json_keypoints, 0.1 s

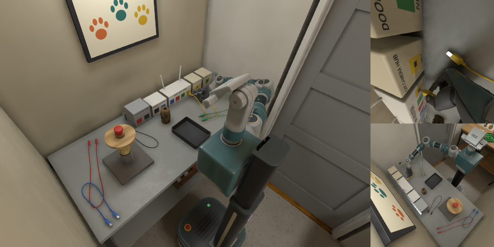R 599 -385 46, 59 80 -5, 5 -10 -99, 1, tips 17 36 124, 16 58 125, 6 46 62, -10 43 55, -22 43 50. Base. Camera -169 475 961, 48 -50 -73, -70 -71 2
{"arm": {"points": [528.3, -481.7, 51.5, 598.9, -384.2, 56.0, 600.0, -386.3, 35.5], "thumb": [16.8, 36.2, 124.2], "index": [15.8, 57.9, 125.2], "middle": [6.2, 45.9, 61.6], "ring": [-10.1, 43.4, 55.1], "little": [-22.2, 42.7, 50.2]}, "base": [0.0, 0.0, 0.000]}

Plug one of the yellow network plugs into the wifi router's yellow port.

{"arm": {"points": [533.5, -481.9, 52.4, 604.2, -384.5, 56.6, 605.3, -386.5, 36.7], "thumb": [17.4, 53.3, 117.9], "index": [19.0, 38.9, 117.2], "middle": [6.2, 45.7, 61.3], "ring": [-10.2, 43.5, 54.6], "little": [-21.6, 42.2, 50.7]}, "base": [0.1, 0.0, 0.000]}
